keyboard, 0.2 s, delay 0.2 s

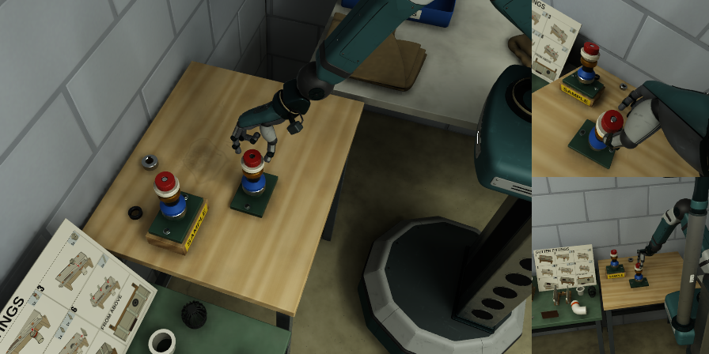R -44 869 670, -10 96 -26, -93 0 36, 36, tips 14 12 124, 15 82 125, 7 43 74. Camera 1031, -1 82 57, 100 2 0

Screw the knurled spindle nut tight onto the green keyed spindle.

> d10 r20 z4
